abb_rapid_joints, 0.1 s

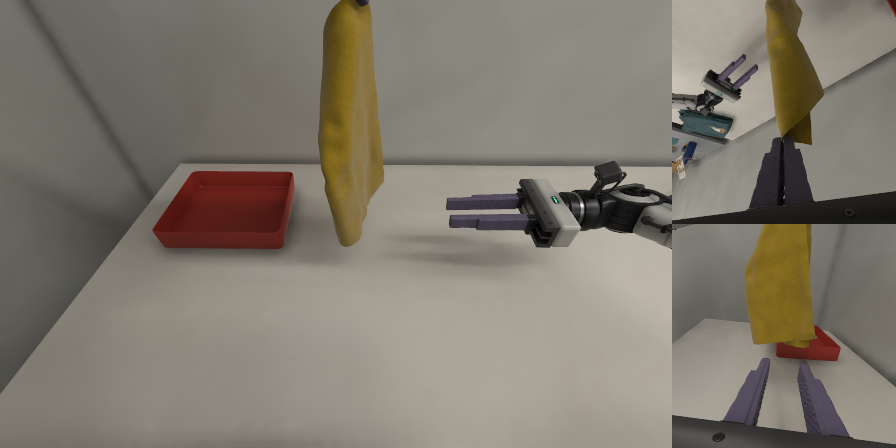R joints 67 65 -83 77 -11 66 -103, 516 -221 969, 17 97 -18, 99 -17 0, 37. L joints 117 27 -71 86 -77 74 -152, 519 -21 1283, 45 -60 -66, 69 70 -17, 3. Torso joints 332. Base. Head 0 45. Camera 151 0 1304, 71 0 -71, 0 -100 0
T_ROB_R: MoveAbsJ [66.8,65.1,-83.1,77.3,-10.7,65.9,-103.1], vmax, fine, tool0;
T_ROB_R: g_MoveTo 37.3;
T_ROB_L: MoveAbsJ [117.1,27.2,-71.1,86.0,-77.5,73.7,-151.8], vmax, fine, tool0;
T_ROB_L: g_MoveTo 2.7;
Set_torso [332.2];
Set_base [0.0,0.0,0.0];
Set_head [0.1,45.1];

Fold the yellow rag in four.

T_ROB_L: MoveAbsJ [117.2,27.2,-71.1,85.9,-77.5,73.8,-151.7], vmax, fine, tool0;
T_ROB_L: g_MoveTo 5.6;
Set_base [-0.2,0.0,0.0];
Set_head [0.0,45.0];
